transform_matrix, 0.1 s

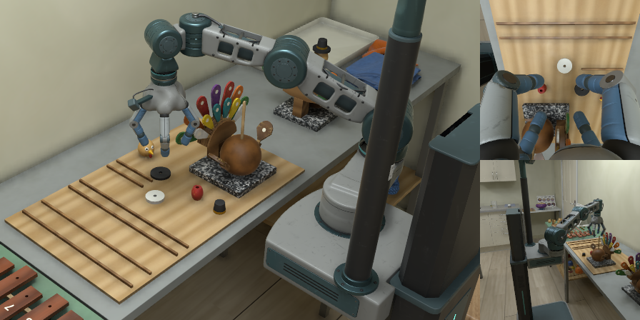R 519 118 182, -1 -1 -100, 71 -70 0, 76, tips 0 -47 157, 47 0 158, 0 47 158, -47 0 157. Base. Camera -515 1151 1114, 51 -66 -56, -76 -64 6
matrix: 0.702 0.712 -0.010 0.519 0.712 -0.702 -0.009 0.118 -0.013 -0.001 -1.000 0.182; gripper: 0.076; thumb: 0.000 -0.047 0.157; index: 0.047 0.000 0.158; middle: 0.000 0.047 0.158; ring: -0.047 0.000 0.157
base: 0.000 0.000 0.000

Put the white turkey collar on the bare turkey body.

matrix: 0.700 0.714 -0.005 0.528 0.714 -0.700 -0.003 0.134 -0.005 -0.002 -1.000 0.131; middle: 0.000 0.047 0.157
